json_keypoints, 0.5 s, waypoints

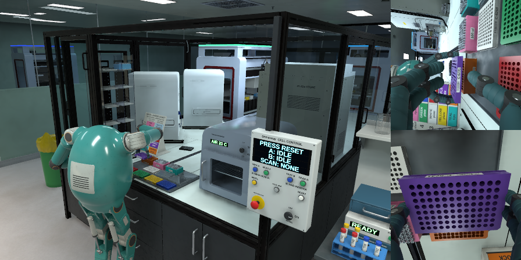R 529 38 94, 4 0 -100, 34 94 1, 120, tips 0 -69 146, 12 68 147, -12 68 147. L 367 68 123, 75 -63 -19, -19 7 -98, 31, tips 0 24 146, 12 -23 146, -12 -23 146. Base. Camera -1442 -1201 938, 90 35 -26, 37 -93 1
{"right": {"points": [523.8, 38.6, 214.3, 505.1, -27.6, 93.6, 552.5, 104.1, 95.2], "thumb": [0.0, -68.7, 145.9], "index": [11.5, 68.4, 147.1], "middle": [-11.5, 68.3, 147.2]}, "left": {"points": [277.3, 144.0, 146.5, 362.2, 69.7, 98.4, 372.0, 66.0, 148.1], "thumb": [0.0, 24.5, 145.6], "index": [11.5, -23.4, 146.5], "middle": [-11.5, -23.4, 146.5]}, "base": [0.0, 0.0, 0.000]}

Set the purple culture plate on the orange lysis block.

{"right": {"points": [560.7, 27.0, 192.0, 544.6, -32.2, 71.4, 587.0, 85.4, 72.8], "thumb": [0.0, -48.0, 149.8], "index": [11.5, 50.8, 151.0], "middle": [-11.5, 50.8, 151.0]}, "left": {"points": [277.4, 144.0, 146.5, 362.3, 69.7, 98.4, 372.1, 66.1, 148.0], "thumb": [0.0, 24.6, 146.1], "index": [11.5, -22.8, 146.8], "middle": [-11.5, -22.8, 146.8]}, "base": [-0.1, 0.2, 0.000]}
